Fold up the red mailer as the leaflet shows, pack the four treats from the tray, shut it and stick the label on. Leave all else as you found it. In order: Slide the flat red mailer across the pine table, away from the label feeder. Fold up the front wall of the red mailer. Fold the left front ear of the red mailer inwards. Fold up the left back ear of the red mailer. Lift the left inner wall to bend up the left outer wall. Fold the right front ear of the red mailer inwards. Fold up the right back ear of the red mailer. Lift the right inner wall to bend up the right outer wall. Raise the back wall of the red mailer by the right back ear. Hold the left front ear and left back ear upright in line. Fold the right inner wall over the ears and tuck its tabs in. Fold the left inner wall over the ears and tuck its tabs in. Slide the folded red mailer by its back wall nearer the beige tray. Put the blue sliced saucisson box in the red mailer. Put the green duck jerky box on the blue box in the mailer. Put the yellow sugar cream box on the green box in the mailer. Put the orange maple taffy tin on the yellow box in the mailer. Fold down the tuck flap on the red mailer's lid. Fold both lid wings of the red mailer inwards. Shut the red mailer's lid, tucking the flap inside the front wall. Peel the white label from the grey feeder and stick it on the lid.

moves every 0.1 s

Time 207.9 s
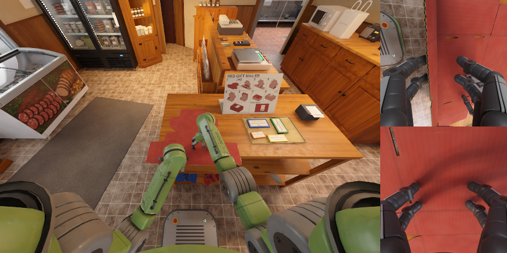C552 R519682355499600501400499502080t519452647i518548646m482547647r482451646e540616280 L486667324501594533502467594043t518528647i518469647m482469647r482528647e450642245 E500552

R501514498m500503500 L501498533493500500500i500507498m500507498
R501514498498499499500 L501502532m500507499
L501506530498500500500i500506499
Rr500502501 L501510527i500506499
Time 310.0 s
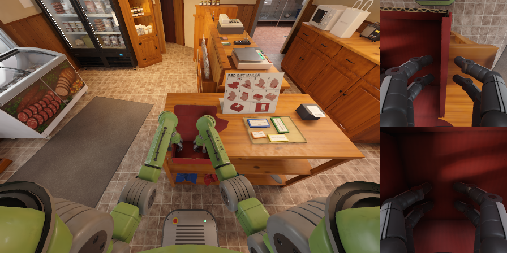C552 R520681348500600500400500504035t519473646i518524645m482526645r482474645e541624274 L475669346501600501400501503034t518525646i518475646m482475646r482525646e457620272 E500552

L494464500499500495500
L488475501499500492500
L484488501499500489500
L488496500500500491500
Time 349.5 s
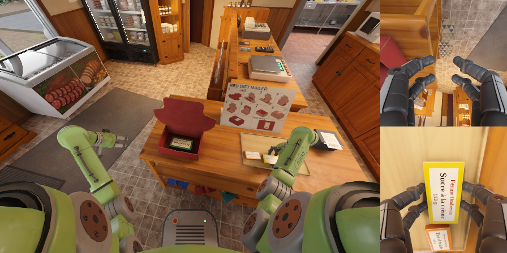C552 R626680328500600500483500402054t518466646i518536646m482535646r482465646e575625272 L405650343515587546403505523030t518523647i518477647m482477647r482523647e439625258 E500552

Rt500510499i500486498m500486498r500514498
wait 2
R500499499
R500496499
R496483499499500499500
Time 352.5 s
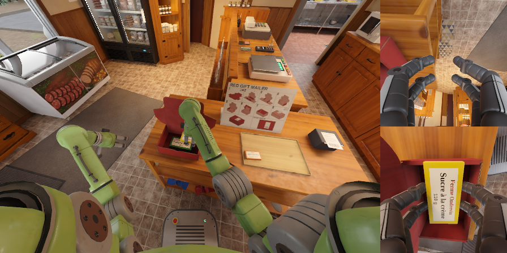C552 R500651349504599511478511403053t518467646i518535646m482534646r482466646e533610276 L405650343515587546403504523030t518523647i518477647m482477647r482523647e440625258 E500552

R445498509503501502500
R457498507503500502500
R478499503
R495499500501500501500
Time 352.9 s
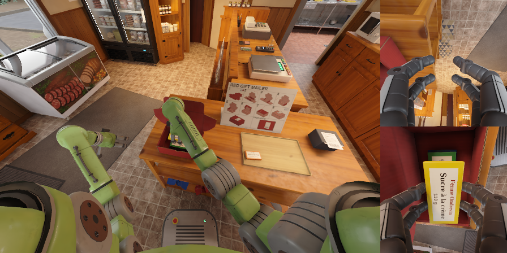C552 R486651352503599513478514403053t518467646i518535646m482534646r482466646e526608281 L406650343515587546403505523030t518523647i518477647m482477647r482523647e440624258 E500552

hold
hold
R504518506497500501500e501499508 Le500494500
R505537512493500502500
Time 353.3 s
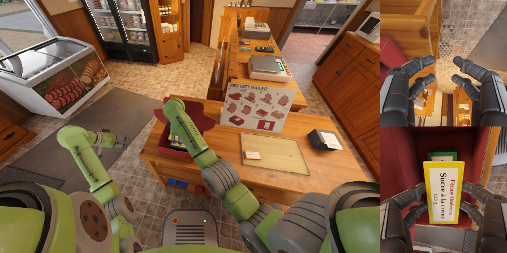C552 R486657354502599510477511403053t518467646i518535646m482534646r482466646e525609282 L405651343515587546403504523030t518523647i518477647m482477647r482523647e440625258 E500552

R506549512491500502500
R504547508492500502500
R503533503495500502500
R502518499
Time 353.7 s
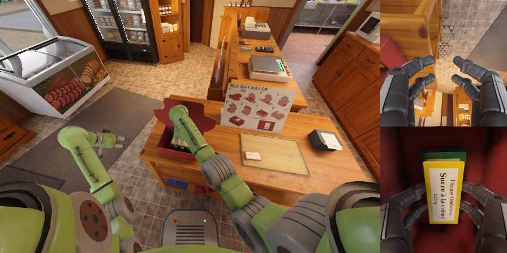C552 R487673356500600500477500403053t518467646i518535646m482534646r482466646e525612287 L405651343515587546403505523030t518523647i518477647m482477647r482523647e440624257 E500552

R502508498
R501504498
hold
hold
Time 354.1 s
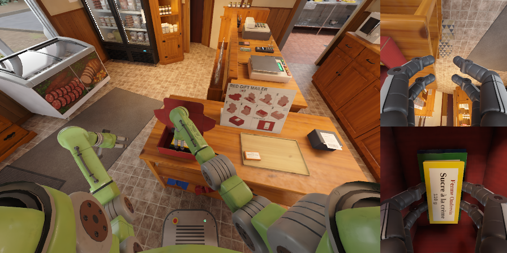C552 R487675356499600501477501403053t518467646i518535646m482534646r482466646e525613288 L405651343515587546403505523030t518523647i518477647m482477647r482523647e440624257 E500552

hold
hold
R501500499500500500500t500507499i501490499m501490499r501509499
Rt500502500i500497500m500497500r500503500
Rt500499500i500501500m500501500r500499500
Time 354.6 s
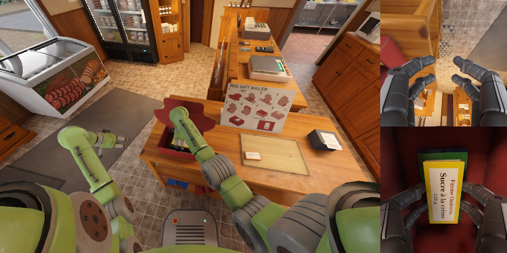C552 R487675356499600500477500403055t518465647i518536646m482535647r482464646e525613288 L405651343515587546403505523030t518523647i518477647m482477647r482523647e440624257 E500552

Rt500499500i500501500m500501500r500499500
Rt500498500i500502500m500502500r500499500
Rt500498500i500502500m500502500r500498500
Rt500494500i500506500m500506500r500495500
Rt500493500i500509500m500509500r500493500
Ri500506500m500510500r500495500
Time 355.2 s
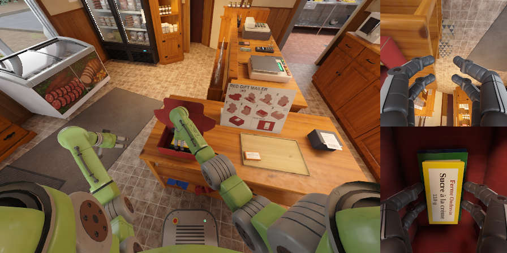C552 R487675356499600500477500403067t518459647i518541646m482540647r482459646e525613288 L405651343515587546403505523030t518523647i518477647m482477647r482523647e440624257 E500552

Ri500502500m500505500
R501499499m500501500
Rm500499500
R501498499
R501495499m500499500
R501489498
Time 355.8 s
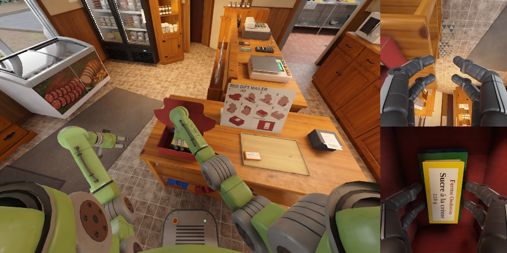C552 R487675356499600501477500403071t518457647i518544646m482544646r482457646e525613288 L405651343515587546403505523030t518523647i518477647m482477647r482523647e440624257 E500552

R501472496504500499500
R501456493508500498500
R507451487509500498500
R516456482508500498500
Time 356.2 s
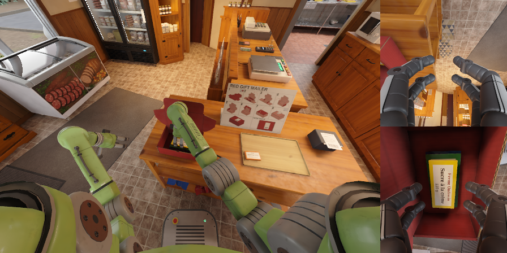C552 R488660354501600509477509403071t518457647i518544646m482544646r482457646e526610282 L405651343515587546403505523030t518523647i518477647m482477647r482523647e440624257 E500552

R533471482505499498500
R547486485501499499500
R555496487498499500500
R556499488498499500500
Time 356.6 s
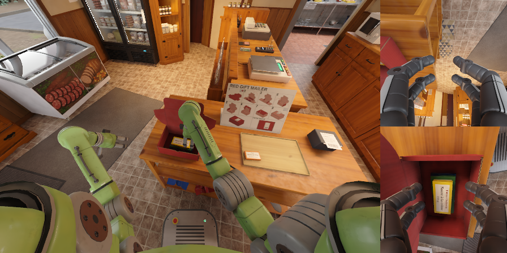C552 R504652348502599513478514403071t518457647i518544646m482544646r482457646e535611273 L405651343515587546403505523030t518523647i518477647m482477647r482523647e440624258 E500552

R556501488
R556501487498499499500e520509483 Le500499500
R555501487498498499500
R555501488
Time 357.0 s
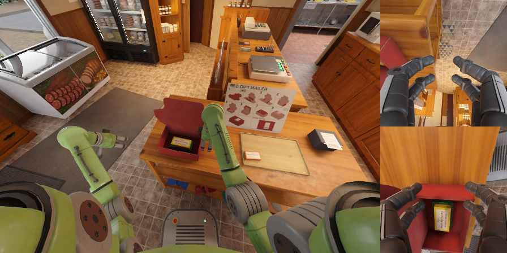C552 R526652343501599512480512403071t518457647i518544646m482544646r482457646e544614265 L405651343515587546403505523030t518523647i518477647m482477647r482523647e440624257 E500552

R555501488499499500500
R555501489498499500500
R556501490498499499500
R556501492498498499500
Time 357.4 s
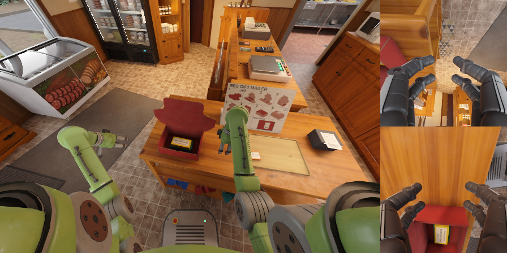C552 R549653339501600510482510402071t518457647i518544646m482544646r482457646e549616260 L405651343515587546403505523030t518523647i518477647m482477647r482523647e440624258 E500552

R555502494497497500500
R555502496497497500500
R555502497497497500500
R555502497497497499500
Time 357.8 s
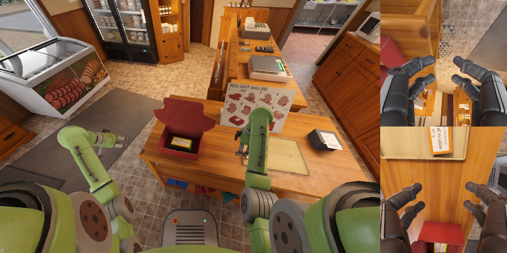C552 R571654337499600506486506401071t518457647i518544646m482544646r482457646e554615262 L405651343515587546403505523030t518523647i518477647m482477647r482523647e440624258 E500552

R555502497497497499500
R555502497498497500500
R556502498498497500500
R552502498498498499500
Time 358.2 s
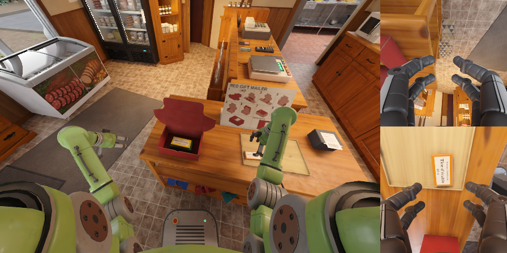C552 R594655336499600502491502400071t518457647i518544646m482544646r482457646e562615269 L405651343515587546403505523030t518523647i518477647m482477647r482523647e440624257 E500552

R533501498498499499500
hold
R500499499
hold
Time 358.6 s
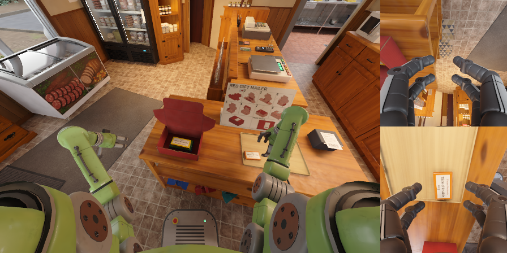C552 R603655335499600500492500400071t518457647i518544646m482544646r482457646e566614271 L405651343515587546403504523030t518523647i518477647m482477647r482523647e439624257 E500552

hold
hold
R493520501t500502500i500497500m500497500r500503500
R487540502t500506500i500491500m500491500r500509500
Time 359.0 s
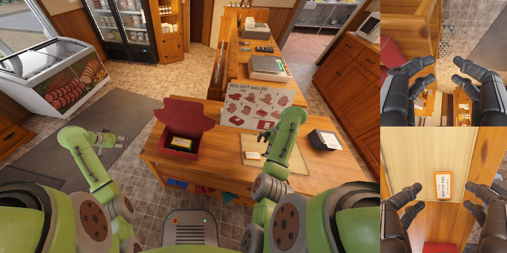C552 R602658336499600500492500400071t518457647i518543646m482544646r482457646e565616272 L405651343515587546403504523030t518523647i518477647m482477647r482523647e440624258 E500552

R486552501500499500500t500502500i500498500m500498500r500502500
R490548501t500499500i500501500m500501500r500498500
R495536500
R498521499
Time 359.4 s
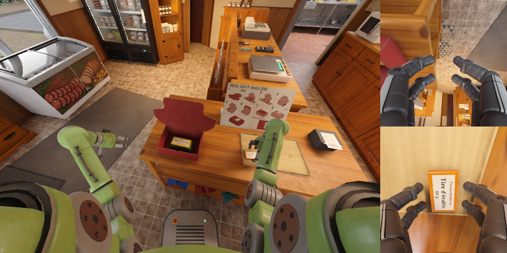C552 R597677336499600499493499400067t518458647i518541646m482541647r482459646e563626269 L405651343515587546403504523030t518523647i518477647m482477647r482523647e440624257 E500552

R500511499
R500507499
R500504499
hold
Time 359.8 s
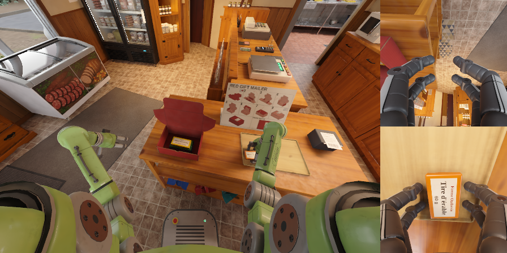C552 R597680337499600500493500400068t518458647i518542646m482542646r482458646e562627269 L405651343515587546403504523030t518523647i518477647m482477647r482523647e440624258 E500552

hold
Rt500506500i500494500m500494500r500506500
Rt500511500i500489500m500489500r500511500
Rt500502500i500496500m500496500r500504500
Rt500506499i500490499m500490499r500510499
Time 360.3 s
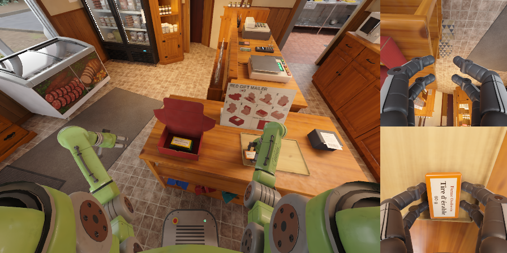C552 R597680337499600500493500400055t518465647i518536646m482536647r482465646e563627269 L405651343515587546403505523030t518523647i518477647m482477647r482523647e440624258 E500552

Rt500509498i500486498m500486498r500514498
Ri500486498
Rm500487498
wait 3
R500498499
R500495499
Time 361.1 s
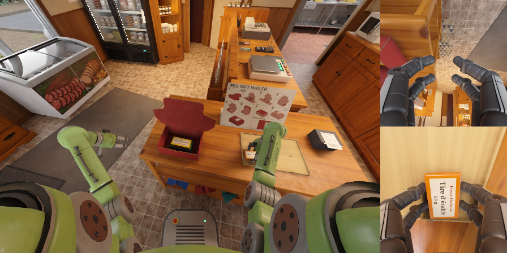C552 R597680337499600500493500400052t518466646i518533646m482533646r482466646e562627269 L405651343515587546403504523030t518523647i518477647m482477647r482523647e440624257 E500552

R497482499
R491464499 L500499499
R481454500501501500500
R468458499502502500500
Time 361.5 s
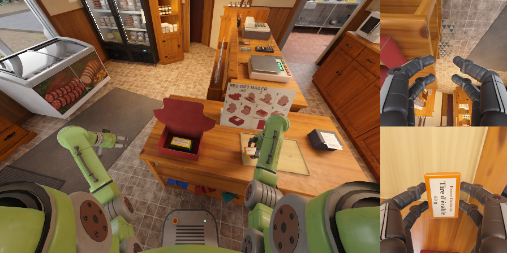C552 R592666337500600501492501400052t518466646i518533646m482533646r482466646e561623268 L405651343515587546403504523030t518523647i518477647m482477647r482523647e440624257 E500552

R457467499502503500500e486489490
R450476499502503500500
R448483501503503500500
R446487501503504500500
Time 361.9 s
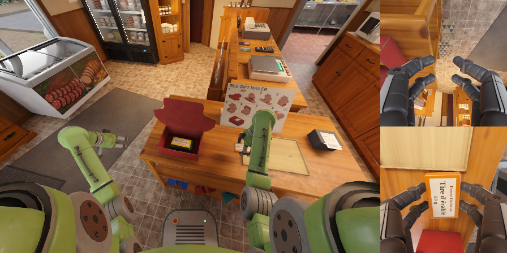C552 R572658337501600505487506401052t518466646i518533646m482533646r482466646e555619263 L405651343515587546403505523030t518523647i518477647m482477647r482523647e440624257 E500552

R446488501503504500500
R446489502503504500500
R445491503503503501500
R445493505502502501500
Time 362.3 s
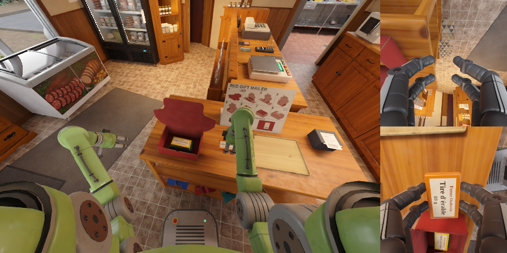C552 R553654339502600509483509402052t518466646i518533646m482533646r482466646e550617260 L405651343515587546403504523030t518523647i518477647m482477647r482523647e440624258 E500552

R445495507501501501500
R446496509501501501500
R446497510502501501500
R446498510
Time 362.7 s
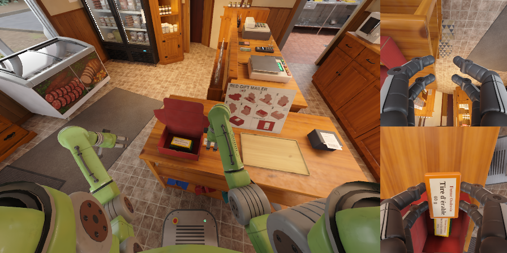C552 R530653342502599511481511402052t518466646i518533646m482533646r482466646e545615264 L405651343515587546403504523030t518523647i518477647m482477647r482523647e440624257 E500552

R446498510501501501500
R447498510501502501500
R447498510502502500500
R447498510
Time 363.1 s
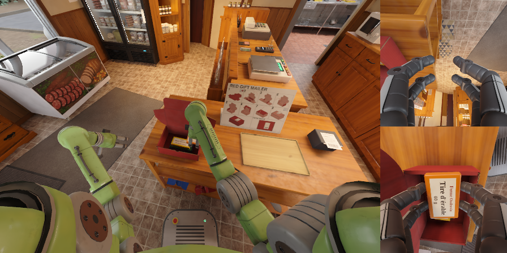C552 R505652348503599512479513403052t518466646i518533646m482533646r482466646e537612272 L405651343515587546403504523030t518523647i518477647m482477647r482523647e440624257 E500552

R447498510
R447498510502501501500
R458498508
R480498504
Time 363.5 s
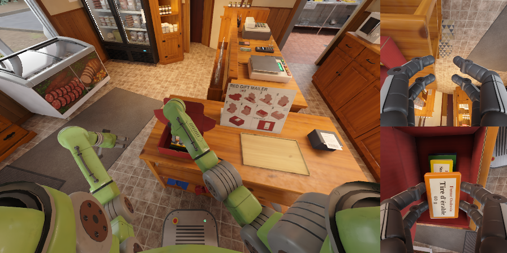C552 R486652351503599514478514404052t518466646i518533646m482533646r482466646e526608279 L405651343515587546403505523030t518523647i518477647m482477647r482523647e441624257 E500552

hold
hold
hold
R501499499
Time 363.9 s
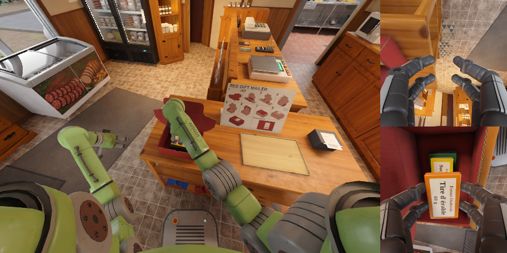C552 R486652352503599514478514404052t518466646i518533646m482533646r482466646e525608280 L405651343515587546403504523030t518523647i518477647m482477647r482523647e440624257 E500552

hold
R501500499
hold
hold
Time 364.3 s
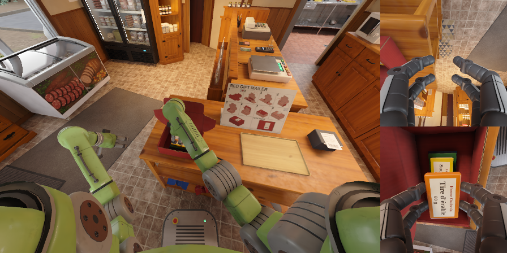C552 R486652352503599514478514404052t518466646i518533646m482533646r482466646e526608280 L405651343515587546403505523030t518523647i518477647m482477647r482523647e440624257 E500552

hold
R502514504497500501500
R502530510493500501500
R503540512491500502500
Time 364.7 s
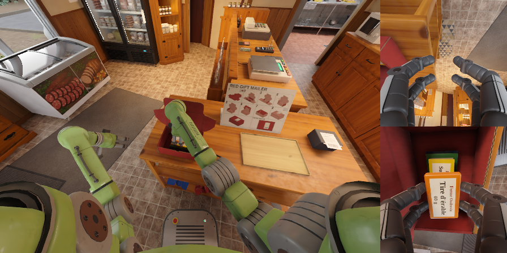C552 R486658354502600509477510403052t518466646i518533646m482533646r482466646e525609283 L405651343515587546403505523030t518523647i518477647m482477647r482523647e440624258 E500552

R503538510492500502500
R503528505494500502500
R502516500
R501507498
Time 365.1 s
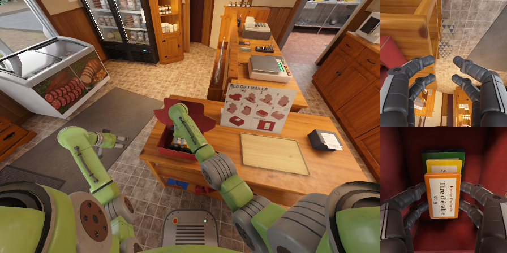C552 R487671356500600500477500403052t518466646i518533646m482533646r482466646e525610288 L405651343515587546403505523030t518523647i518477647m482477647r482523647e440624257 E500552

R501504497500500500500
hold
R501500500
hold
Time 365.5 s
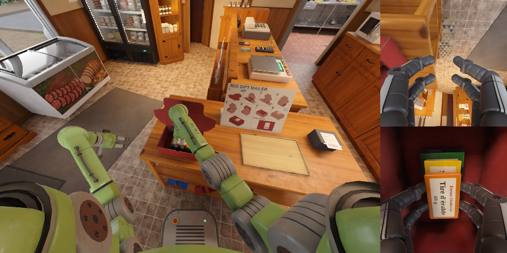C552 R487671356500600500477500403052t518466646i518533646m482533646r482466646e524611289 L405651343515587546403505523030t518523647i518477647m482477647r482523647e440624257 E500552

hold
Rt500506499i500491498m500491498r500510498 L507494505501503499500
Rt500502500i500497500m500497500r500504500 L513489510501506499500
Rt500499500i500501500m500501500r500499500 L515486514501507498500
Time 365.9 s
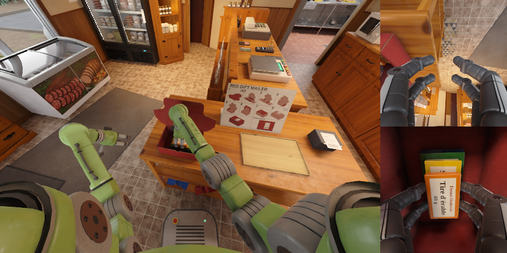C552 R487671356500600500477500403052t518466647i518534646m482534646r482466646e525611289 L408649346518587546404505527030t518523647i518477647m482477647r482523647e440623259 E500552

Rt500499500i500501500m500501500r500499500 L515486514501507498500
R501496499t500498500i500502500m500502500r500498500 L515486514501508498500
R501492498502500501500t500498500i500502500m500502500r500498500e501504497 L515487514501508498500e496494508
R501486495507499505500t500495500i500506500m500506500r500495500e502504497 L515487514501507498500e494495514
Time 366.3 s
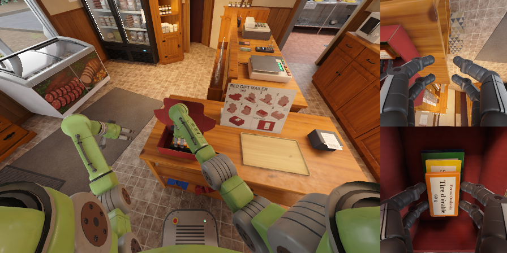C552 R487669356499600502477502403058t518463647i518536646m482536647r482463647e525611288 L415643352526585545408508538030t518523647i518477647m482477647r482523647e438619263 E500552

R501481492512498508500t500494500i500506500m500507500r500494500 L516486513501507498500
R503471491514500504500i500505500m500505500e512512473 L516485513502508498500e497495509
R505463491513503497500i500503500 L516486513502508498500e496492514
R506456488511505491500m500501500 L515486514501507498500
